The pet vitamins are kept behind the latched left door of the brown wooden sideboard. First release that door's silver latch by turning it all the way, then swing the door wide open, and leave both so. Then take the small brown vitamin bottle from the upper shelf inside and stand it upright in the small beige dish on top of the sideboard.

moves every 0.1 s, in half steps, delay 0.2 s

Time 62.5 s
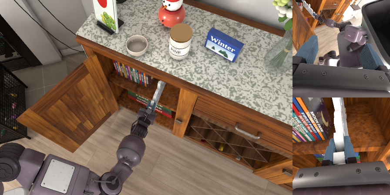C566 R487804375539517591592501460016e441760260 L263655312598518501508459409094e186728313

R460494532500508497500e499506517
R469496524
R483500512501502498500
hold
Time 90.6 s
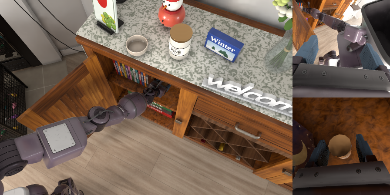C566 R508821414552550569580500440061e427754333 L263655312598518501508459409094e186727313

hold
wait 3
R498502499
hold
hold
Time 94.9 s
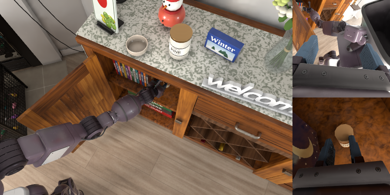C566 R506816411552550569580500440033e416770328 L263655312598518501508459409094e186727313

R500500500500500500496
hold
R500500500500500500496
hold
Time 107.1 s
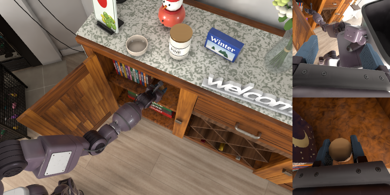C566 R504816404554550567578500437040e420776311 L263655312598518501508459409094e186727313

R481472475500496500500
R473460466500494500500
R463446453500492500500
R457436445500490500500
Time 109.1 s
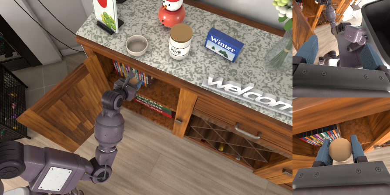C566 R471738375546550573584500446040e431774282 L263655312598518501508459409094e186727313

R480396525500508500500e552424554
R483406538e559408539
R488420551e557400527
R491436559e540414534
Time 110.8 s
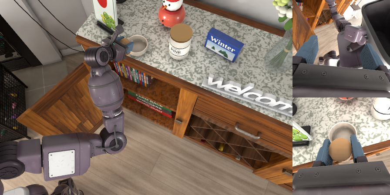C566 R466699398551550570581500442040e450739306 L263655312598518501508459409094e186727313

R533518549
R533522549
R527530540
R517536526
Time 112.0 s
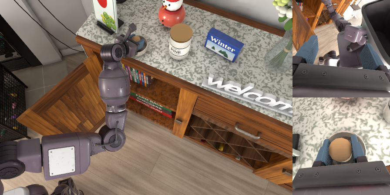C566 R475714412551550570581500442040e449740309 L263655312598518501508459409094e186727313

hold
hold
hold
hold
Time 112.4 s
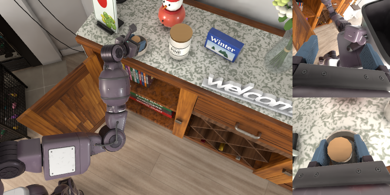C566 R476715412551550570581500442053e448741308 L263655312598518501508459409094e186728313

hold
R500500500
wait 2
R498494499
R498484496500500500503
R493470489
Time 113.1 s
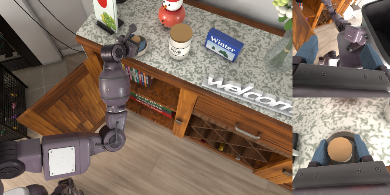C566 R475715412551550570581500442053e448741308 L263655312598518501508459409094e186727313

R488460480500500500512
R476452466
R466446453500500500526
R456446440e503500492
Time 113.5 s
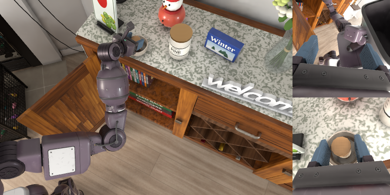C566 R473708409551550570581500442061e449738309 L263655312598518501508459409094e186727313

R451448430500500500511
R454456433
R461462443499500502504e510486485
R471472459e513478480
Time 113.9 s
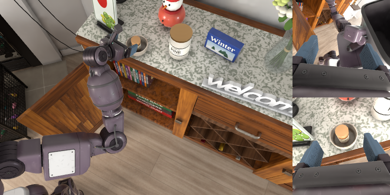C566 R464696396551550570581500442090e450738307 L263655312598518501508459409094e186728313

R481484475500500500500e512480481
R491494488
hold
hold
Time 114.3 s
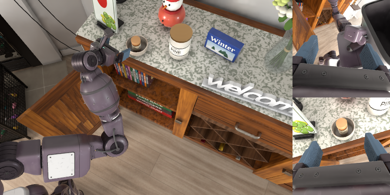C566 R458691388551550570581500442094e453735303 L263655312598518501508459409094e186727313

hold
hold
R502500501
hold
hold
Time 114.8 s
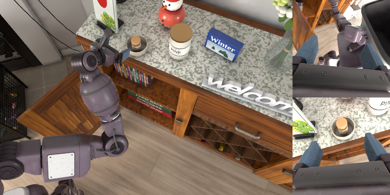C566 R458691388551550570581500442094e453735303 L263655312598518501508459409094e186727313

hold
hold
hold
hold
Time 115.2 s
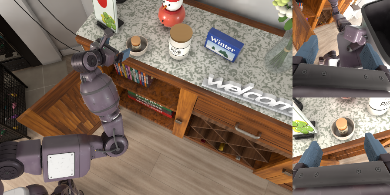C566 R458691388551550570581500442094e453734303 L263655312598518501508459409094e186727313

hold
hold
hold
hold
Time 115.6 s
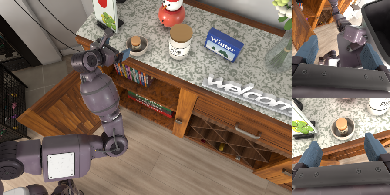C566 R458691388551550570581500442094e453734303 L263655312598518501508459409094e186727313

done
